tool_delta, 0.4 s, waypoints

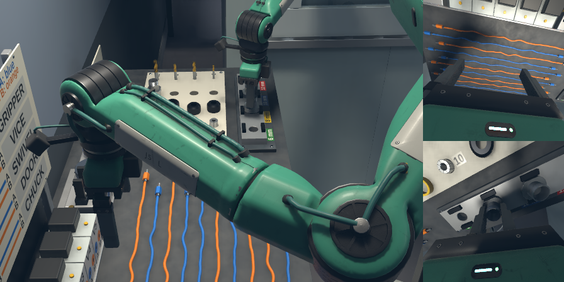R 90 747 1221, -1 100 0, 26 0 97, 27. L -157 559 596, 0 100 0, 1 0 100, 110. Base. Camera 1676, -1 59 81, 100 2 0

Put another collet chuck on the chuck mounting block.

R500500508500500500488 L500500500 B500500500
